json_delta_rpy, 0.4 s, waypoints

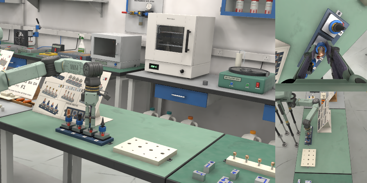R 468 -449 75, 0 0 -100, -87 -50 0, 30. Base. Camera -747 -1431 584, 83 51 -22, 53 -84 7

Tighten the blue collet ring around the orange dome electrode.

{"arm": {"position": {"x": 0.0, "y": -0.2, "z": -0.1}, "rotation": {"roll": 0.0, "pitch": 0.0, "yaw": -52.3}, "grip": 0.18}}
